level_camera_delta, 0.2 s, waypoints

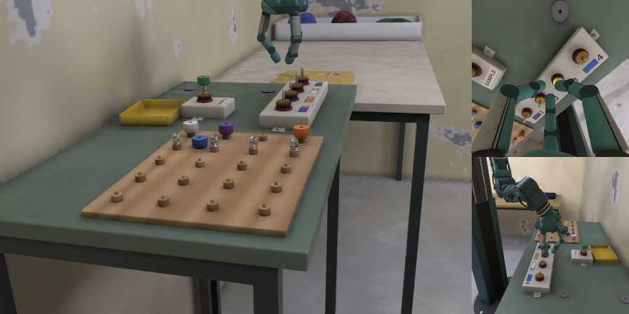R 101 184 1146, 0 100 0, 99 0 -12, 18, tips 0 -18 152, 15 9 152, -15 9 152. Base. Camera 292, -1 34 94, 100 4 0

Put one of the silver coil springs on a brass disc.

R447501418500494501502t500500500i501500500m500501500 B500500500
